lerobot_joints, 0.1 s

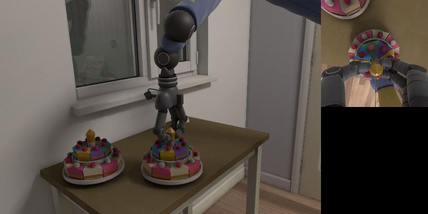R joints 122 11 -129 101 -56 25 -75, 759 4 125, 0 -4 -100, -33 -94 4, 16, tips 0 -20 158, 15 19 160, -15 19 160. Torso joints 592. Base. Camera 595 790 441, 23 -94 -25, -97 -23 -4
{"j1.pos": 122.0, "j2.pos": 10.8, "j3.pos": -128.8, "j4.pos": 100.7, "j5.pos": -55.6, "j6.pos": 24.9, "j7.pos": -74.6, "grip.pos": 11, "thumb_x.pos": 0.0, "thumb_y.pos": -19.9, "thumb_z.pos": 157.5, "index_x.pos": 15.2, "index_y.pos": 19.4, "index_z.pos": 159.7, "middle_x.pos": -15.2, "middle_y.pos": 18.7, "middle_z.pos": 159.7, "t1.pos": 591.6, "forward.pos": 0.0, "left.pos": 0.0, "turn_left.pos": 0.0}

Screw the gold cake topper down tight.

{"j1.pos": 119.3, "j2.pos": 12.6, "j3.pos": -124.9, "j4.pos": 99.5, "j5.pos": -60.2, "j6.pos": 24.5, "j7.pos": -50.4, "grip.pos": 1, "thumb_x.pos": 0.0, "thumb_y.pos": -12.1, "thumb_z.pos": 153.5, "index_x.pos": 15.2, "index_y.pos": 11.0, "index_z.pos": 155.7, "middle_x.pos": -15.2, "middle_y.pos": 11.9, "middle_z.pos": 156.3, "t1.pos": 592.1, "forward.pos": 0.1, "left.pos": 0.0, "turn_left.pos": 0.0}
